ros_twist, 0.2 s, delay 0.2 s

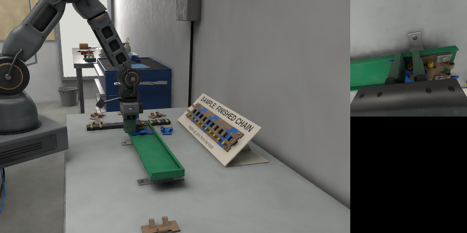R 408 -128 68, 0 0 -100, 49 87 0, 17. Base. Camera -300 -1019 459, 70 65 -29, 69 -72 2

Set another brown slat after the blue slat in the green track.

twist: {linear: {x: 0.000, y: 0.000, z: 0.040}, angular: {x: 0.00, y: 0.00, z: 0.00}}
gripper: {position: 0.031}
cmd_vel: {linear: {x: 0.000, y: 0.000}, angular: {z: 0.00}}
